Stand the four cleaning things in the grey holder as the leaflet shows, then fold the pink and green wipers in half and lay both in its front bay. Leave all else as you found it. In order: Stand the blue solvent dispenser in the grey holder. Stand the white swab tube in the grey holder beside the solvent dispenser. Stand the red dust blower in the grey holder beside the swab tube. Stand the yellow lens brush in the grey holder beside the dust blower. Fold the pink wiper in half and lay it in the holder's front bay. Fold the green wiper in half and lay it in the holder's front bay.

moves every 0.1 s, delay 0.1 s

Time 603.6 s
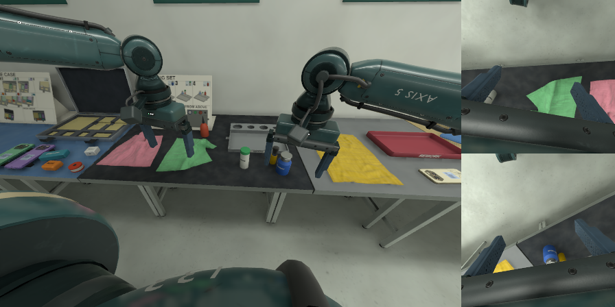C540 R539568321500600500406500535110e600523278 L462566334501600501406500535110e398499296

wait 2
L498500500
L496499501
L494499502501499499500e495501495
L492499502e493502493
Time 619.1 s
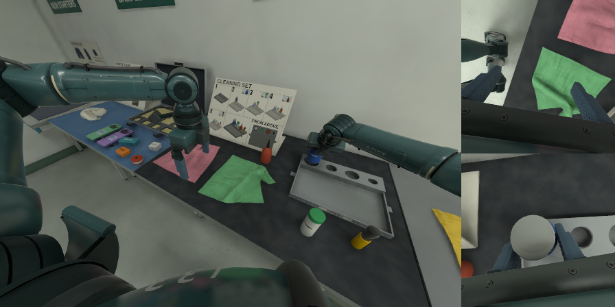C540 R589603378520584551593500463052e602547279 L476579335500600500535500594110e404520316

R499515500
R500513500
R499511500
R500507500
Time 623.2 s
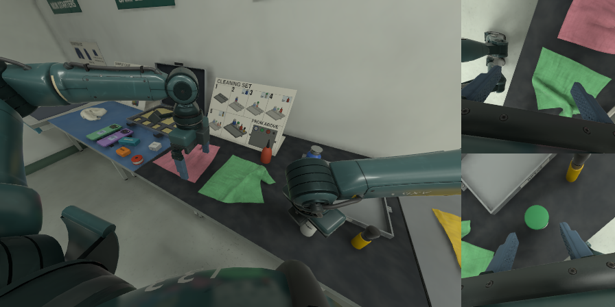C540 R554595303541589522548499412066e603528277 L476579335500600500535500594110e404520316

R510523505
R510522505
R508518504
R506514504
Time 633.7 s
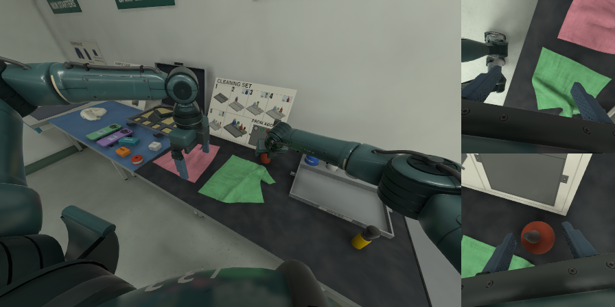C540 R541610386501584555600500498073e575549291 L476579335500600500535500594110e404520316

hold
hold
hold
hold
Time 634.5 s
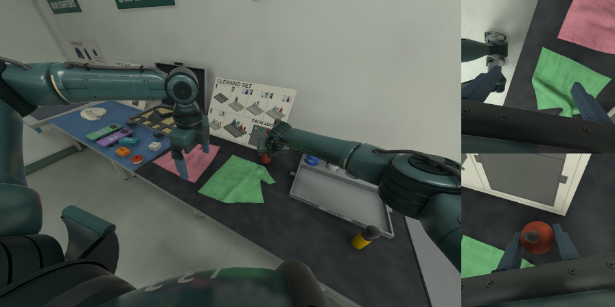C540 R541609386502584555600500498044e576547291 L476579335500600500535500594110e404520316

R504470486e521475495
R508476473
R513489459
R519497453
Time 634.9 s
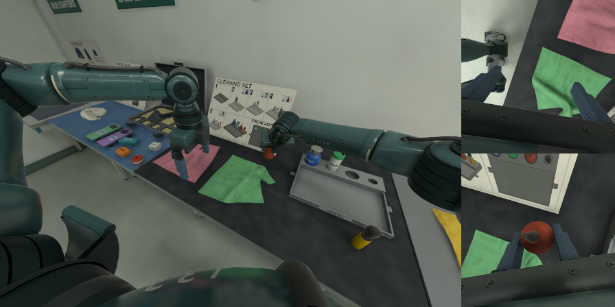C540 R543599379502584555600499498044e584539289 L476579335500600500535500594110e404520316

R523498453
R531498459
R539498468
R546498475e536495467
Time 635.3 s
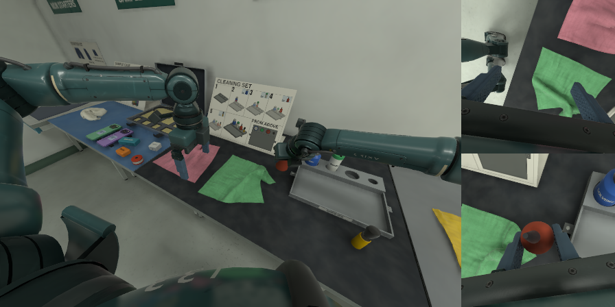C540 R553597360502583555600499498044e604535278 L476579335500600500535500594110e404520316

R548498480e532494466
R549497482e528497467
R550497483e527499464
R550497485e523499465
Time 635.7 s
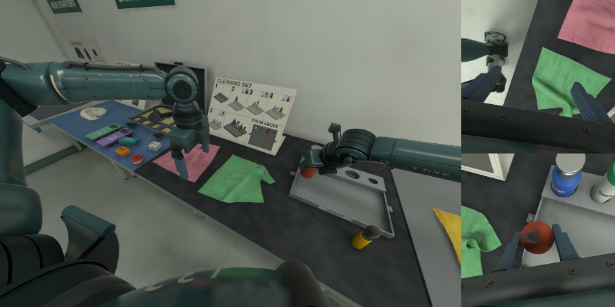C540 R574596351502584555600499498044e618533263 L476579335500600500535500594110e404520316

R550498488
R551497496
R551498505
R549498516
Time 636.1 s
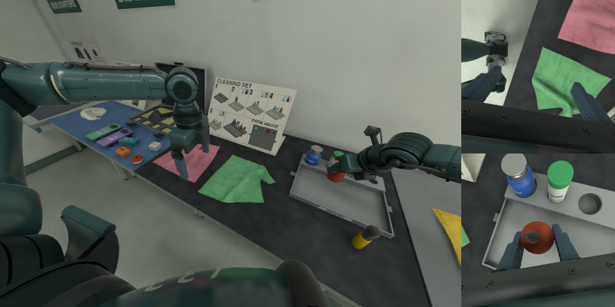C540 R595595346501584555600500498044e626533250 L476579335500600500535500594110e404520316

R546499523500500499500
R541501525
R535504522
R522509514
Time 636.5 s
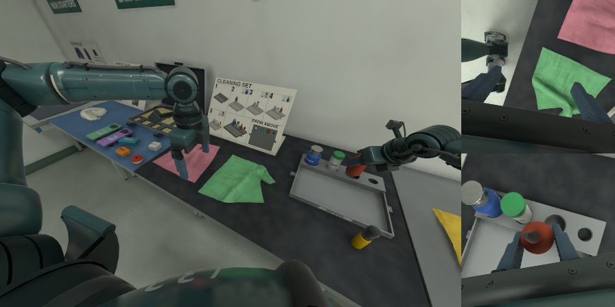C540 R615594354501584555600500498044e626536251 L476579335500600500535500594110e404520316

R509513506
R501510501
hold
hold
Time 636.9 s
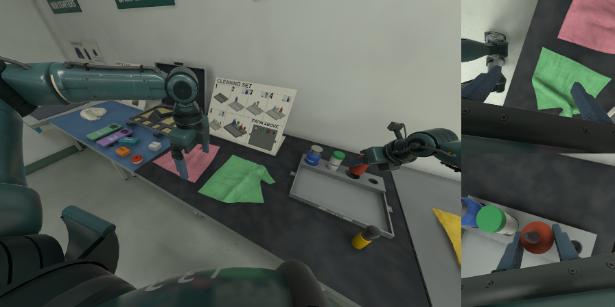C540 R621599358502584555600499498044e624539254 L476579335500600500535500594110e404520316

hold
R500503502
R500507504
R500511503
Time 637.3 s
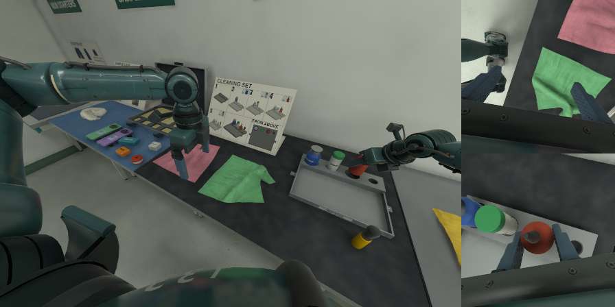C540 R621600359502584555600499498044e624540255 L476579335500600500535500594110e404520316

R499513501
R500514500
R500513500
R499513499e499501501
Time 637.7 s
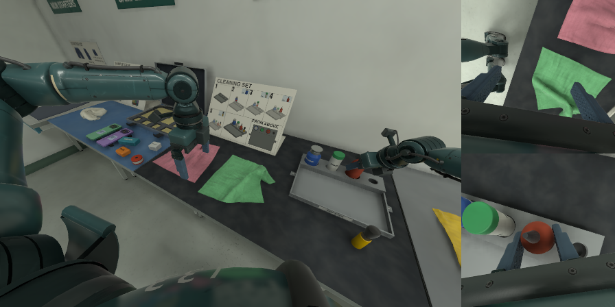C540 R621605359502583555600499498044e623542256 L476579335500600500535500594110e404520316

R499511500
R500505500
hold
hold
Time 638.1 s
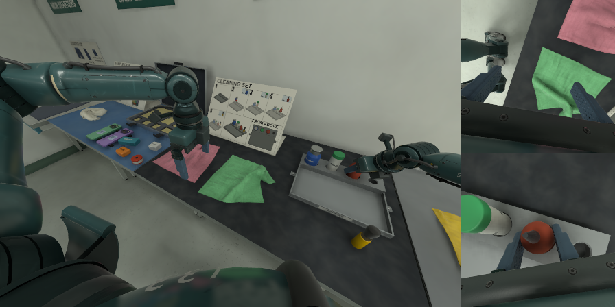C540 R621609359502583555600499498044e623543257 L476579335500600500535500594110e404520316

R500501500500500500515
hold
hold
hold
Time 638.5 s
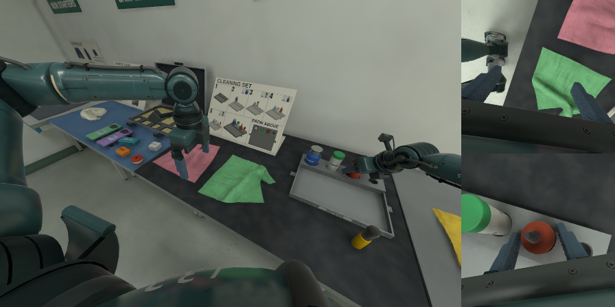C540 R621609359502583555600499498059e623543257 L476579335500600500535500594110e404520316

R500496498
R500491495
R500483489
R500473482
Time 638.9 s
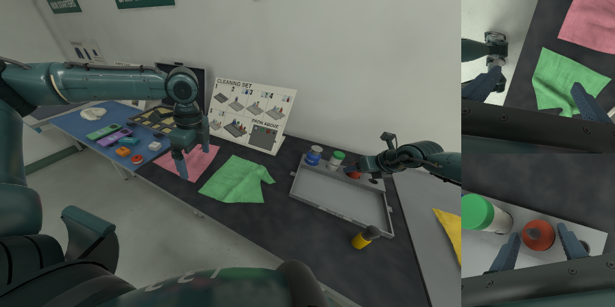C540 R621605357502583555600499498059e625541254 L476579335500600500535500594110e404520316

R499465477500501500500
R497463474499502501500
R491471471498508501500
R481483467496518502500
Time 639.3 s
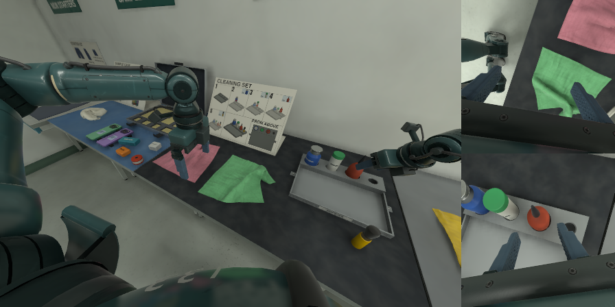C540 R619591345504584554600500493059e629534242 L476579335500600500535500594110e404520316

R473493463495525502494
R470498462495528502500e499489498
R469500462496529501500e497489504
R468501461497530501500e496491508
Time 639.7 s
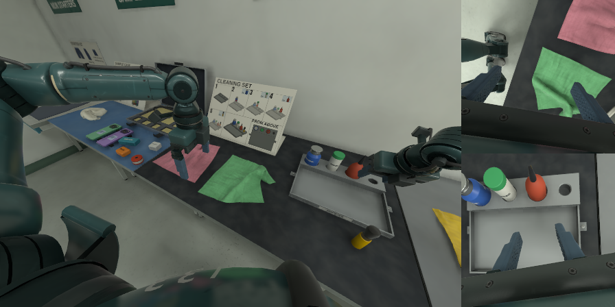C540 R609589331519587545591501460053e630530239 L476579335500600500535500594110e404520316

R468501461498530500500e493492515
R468501461499530499500e491492520
R468500462500530498500e488492525
R467500461501529498500
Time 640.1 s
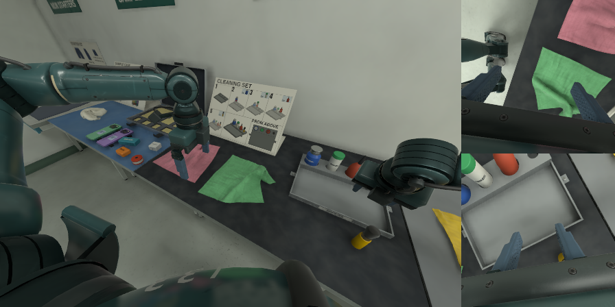C540 R595589314537588531565499424053e628526244 L476579335500600500535500594110e404520316

R468500462501527497500
R469501464502524497500
R474501470502519497500
R482501480501513498500e485494520
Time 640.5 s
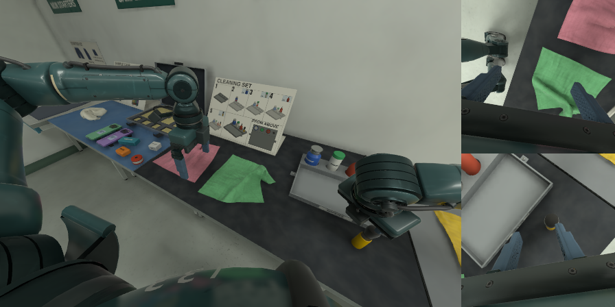C540 R581589297551584516530500405053e619525259 L476578335500600500535500594110e404520316

R490501489500507499500e489491512
R496500495e494494505
hold
hold
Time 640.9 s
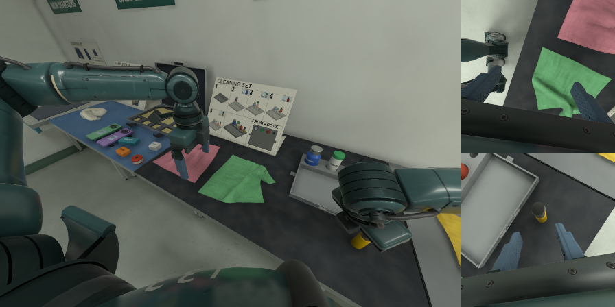C540 R578589294553584513524500403053e617522262 L476579335500600500535500594110e404520316

hold
R504506501
R509512500
R514520500
R518525500
